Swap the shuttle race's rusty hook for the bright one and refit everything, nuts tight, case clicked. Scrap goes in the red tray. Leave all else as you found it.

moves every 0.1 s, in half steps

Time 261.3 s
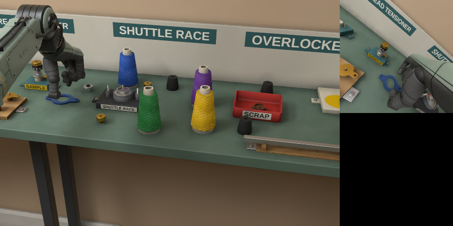C530 R431626504500600500520500598033t521520633i521592634m508552590r487548580e414572389

R496530500
R500524500500500502500
R500520500
R502512500
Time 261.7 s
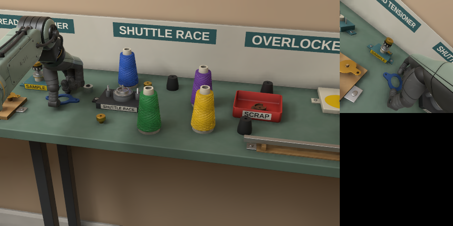C530 R430631504500600500520500598033t521520633i521592634m508552590r487548580e414572389

hold
Rt501504496i501497496
Rt501505496i501495496
Rt501505497
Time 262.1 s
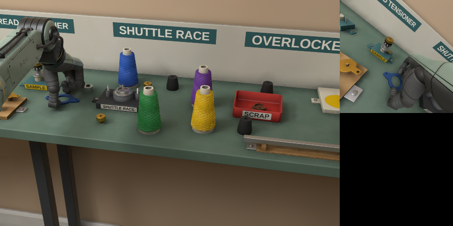C530 R430632504500600500520500598029t522523630i522590631m508552590r487548580e414572389

Rt499501501i500497500m500500499
Rt499502501m500500497r500500498
Ri500496499r500500497
Rm500500497r500500497
